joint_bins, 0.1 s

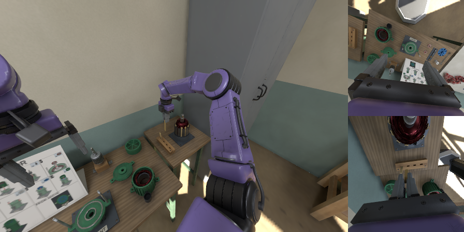R joints 150 39 -4 78 127 79 65, 519 -500 213, 1 4 -100, -99 17 -1, 11. L joints 152 5 58 79 9 -109 90, 423 -19 417, 0 0 -100, 0 100 0, 94. Torso joints 737. Base. Camera 105 -68 669, 51 -63 -58, -78 -63 0

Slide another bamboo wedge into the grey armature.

121 126 126 105 126 146 102 0 128 128 128 128 128 128 128 255 128 128 128 128
